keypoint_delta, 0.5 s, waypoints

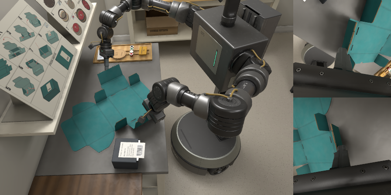R -289 822 984, -8 88 -46, -52 35 78, 0. L -32 823 612, -20 93 30, -52 -36 77, 0. Base. Camera 943, -4 74 67, 100 6 0

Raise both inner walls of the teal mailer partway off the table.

R554477418509492489509495487 L446476581491493513490496513 B500500500
